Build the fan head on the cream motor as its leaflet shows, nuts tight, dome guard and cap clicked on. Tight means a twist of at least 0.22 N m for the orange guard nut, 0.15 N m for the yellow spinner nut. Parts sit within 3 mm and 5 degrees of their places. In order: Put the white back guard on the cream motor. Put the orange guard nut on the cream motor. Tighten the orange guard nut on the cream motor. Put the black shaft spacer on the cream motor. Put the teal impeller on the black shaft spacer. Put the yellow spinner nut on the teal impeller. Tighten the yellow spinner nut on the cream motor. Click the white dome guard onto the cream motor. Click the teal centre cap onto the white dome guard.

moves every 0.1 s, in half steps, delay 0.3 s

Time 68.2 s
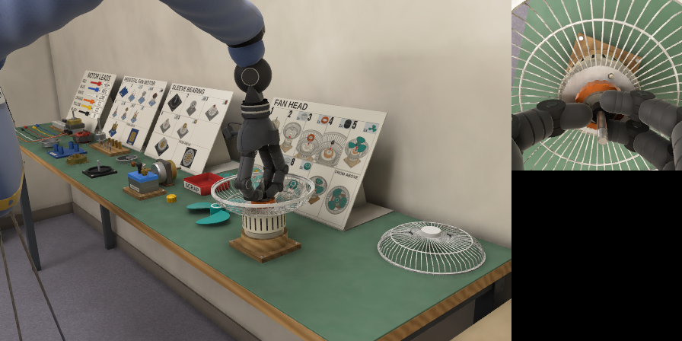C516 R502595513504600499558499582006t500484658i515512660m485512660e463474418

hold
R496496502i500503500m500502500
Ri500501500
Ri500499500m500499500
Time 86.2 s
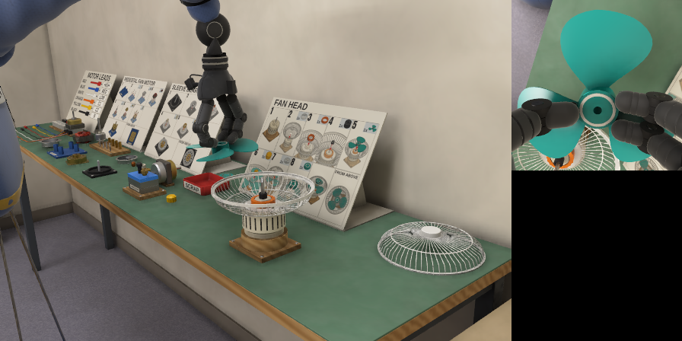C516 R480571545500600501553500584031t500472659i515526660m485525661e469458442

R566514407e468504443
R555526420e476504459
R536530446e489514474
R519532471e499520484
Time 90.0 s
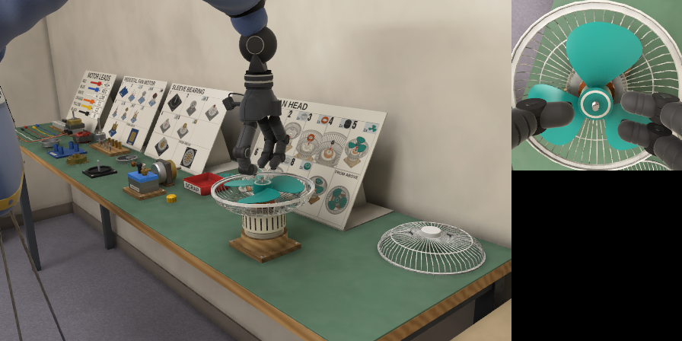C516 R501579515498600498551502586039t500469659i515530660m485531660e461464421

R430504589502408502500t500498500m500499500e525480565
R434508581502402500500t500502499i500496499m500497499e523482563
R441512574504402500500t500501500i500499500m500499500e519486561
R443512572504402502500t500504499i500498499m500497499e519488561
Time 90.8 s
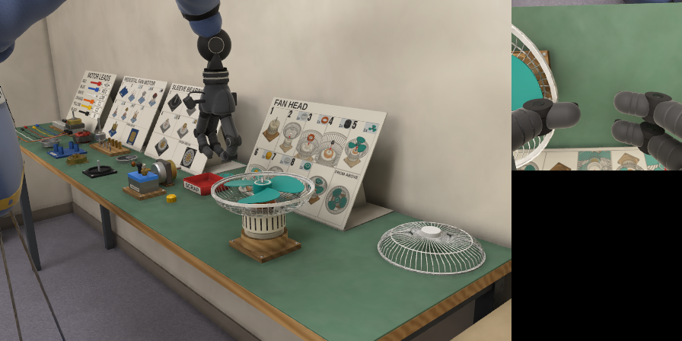C516 R478580545499600498446501584029t500473658i515525659m485525659e468453446

R447516564502402500500e515496569
R447518566502402500500e515498575
R447520568502402502500e513498579
R445522568502402500500e510498583
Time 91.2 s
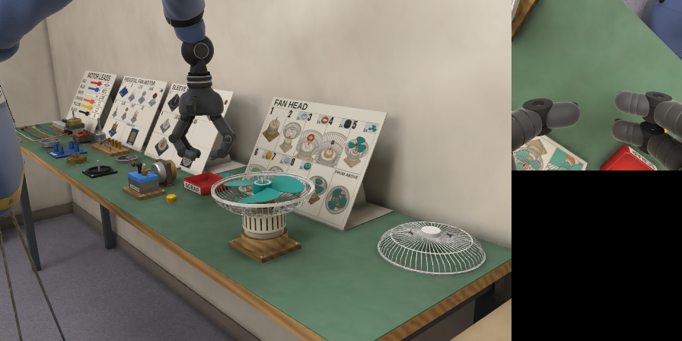C516 R466584561500600499402500519030t500473659i515526660m485526660e471450462

R443528572502402500500e510504589
R441532576502402500500e510508597
R437544579502402500500e509516609
R434552581502406500500e507524614
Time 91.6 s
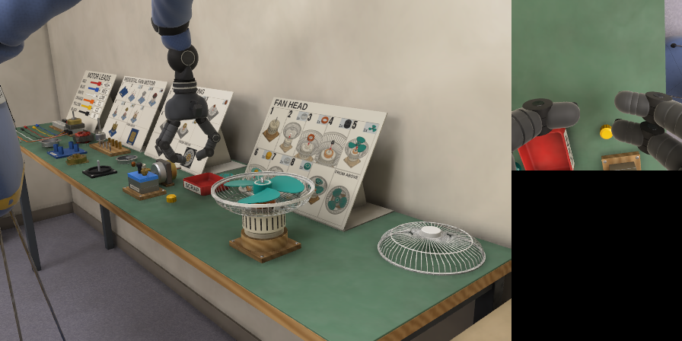C516 R455589575500600499414499449030t500473659i515526660m485526660e474448481

R443562568502430500500e508536602
R458566554502454500500
R475554529502478500500
R487536511
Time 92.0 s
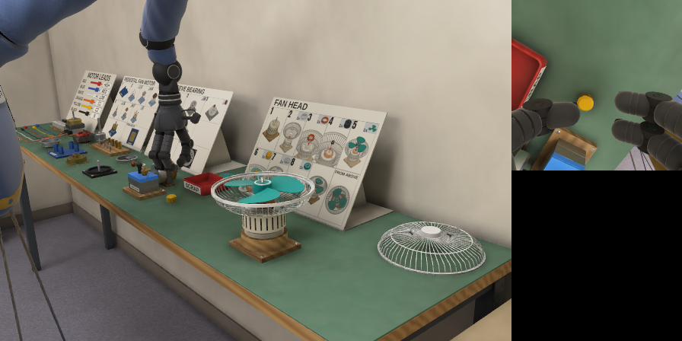C516 R442599591500600499466499406030t500473659i515526660m485526660e475450505

R496516502
hold
hold
R498498502
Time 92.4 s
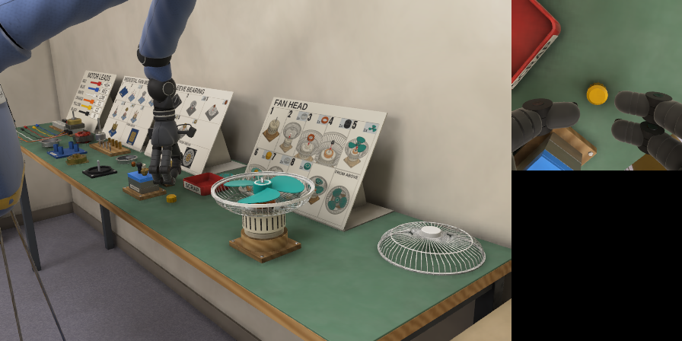C516 R438610596500600500480500402030t500473659i515526660m485526660e476458518

hold
hold
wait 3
R498522500
R498544500
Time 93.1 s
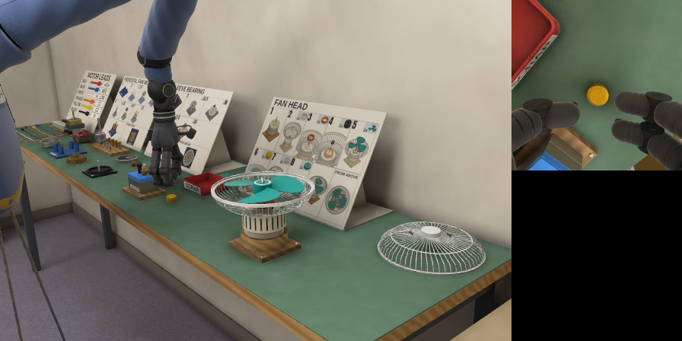C516 R438610596500600500479500402030t500473659i515526660m485526660e477459519

R498554502
R498548502t500504500i500496500m500495500e511536518
R498538500t500505500i500495500
R496526500i500495500m500495500
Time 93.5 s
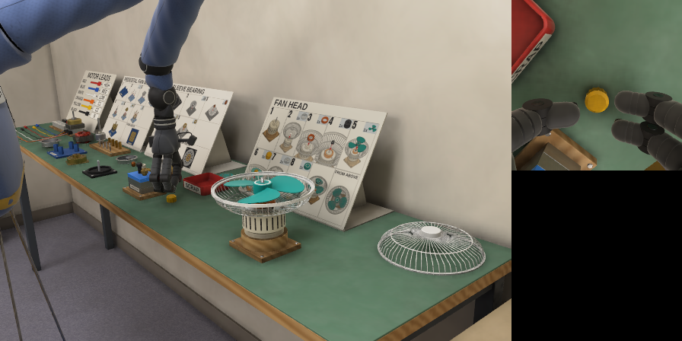C516 R438615596500600500479500402030t500473659i515526660m485526660e478463520

Rt500503500i500495500m500495500
R498502502t500503500i500495500m500495500
Rt500498500i500495500m500499500
Rt500500499i500499499m500499499
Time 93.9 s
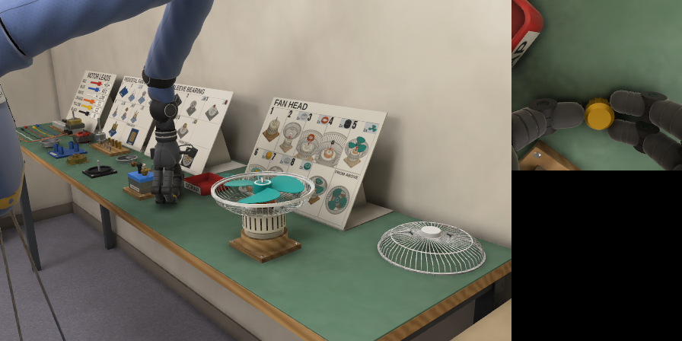C516 R437624596500600500479500402021t500477659i515521660m485521660e480469523

Rt500502498i500498498m500498498
Rt500506497i500497498m500496498
hold
R498498500t500506498i500495499m500495499
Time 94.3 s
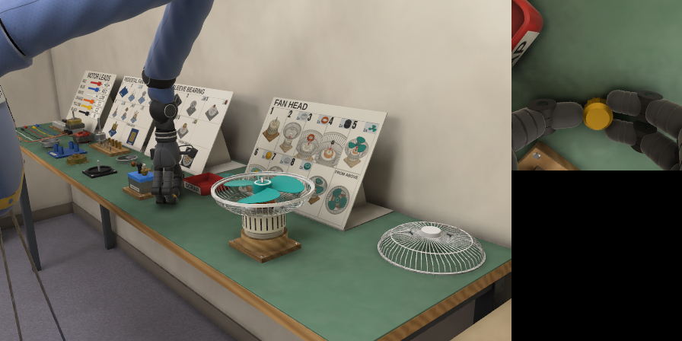C516 R438624596500600500479500402020t500476659i515518660m485519660e480469524

R498496500
R498490500i500495498
R498480502
R498464502
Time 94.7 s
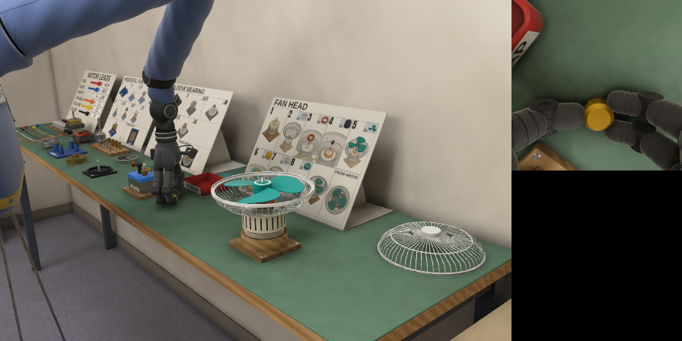C516 R438624596500600500479500402017t500478657i515518660m485518660e480469524

R498452502
R496452500
R496462500
R498478502
